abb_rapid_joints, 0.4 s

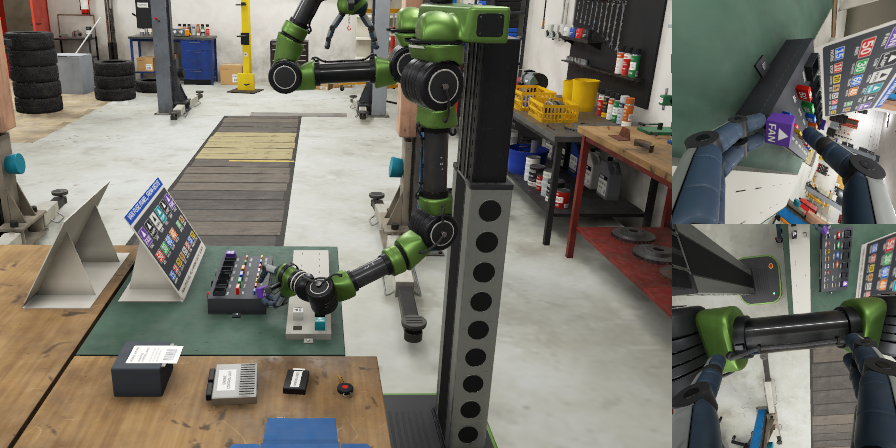R joints 0 78 130 0 112 0, 258 -223 1500, 0 0 -100, 100 0 0, 126, tips 0 -75 146, 12 74 147, -12 74 147. L joints 19 -11 81 -73 70 -114, 503 151 858, 59 -60 -53, 37 -38 85, 40, tips 0 29 145, 12 -28 146, -12 -28 146. Torso joints 701. Base. Camera 358 1816 1647, -3 -94 -33, -100 2 2
T_ROB_R: MoveAbsJ [0.4,78.4,130.1,0.3,111.5,-0.2], vmax, fine, tool0;
T_ROB_R: g_MoveTo 126.1;
T_ROB_R: Set_thumb [0.0,-74.8,145.6];
T_ROB_R: Set_index [11.5,73.6,146.7];
T_ROB_R: Set_middle [-11.5,73.6,146.7];
T_ROB_L: MoveAbsJ [19.3,-10.6,81.1,-73.2,69.5,-114.4], vmax, fine, tool0;
T_ROB_L: g_MoveTo 39.8;
T_ROB_L: Set_thumb [0.0,29.0,145.0];
T_ROB_L: Set_index [11.5,-27.9,146.4];
T_ROB_L: Set_middle [-11.5,-27.9,146.4];
Set_torso [701.4];
Set_base [0.0,0.0,0.0];

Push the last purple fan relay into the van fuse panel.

T_ROB_L: g_MoveTo 23.0;
T_ROB_L: Set_thumb [0.0,21.3,145.0];
T_ROB_L: Set_index [11.5,-19.1,146.5];
T_ROB_L: Set_middle [-11.5,-19.1,146.5];
Set_base [-0.1,0.0,0.0];
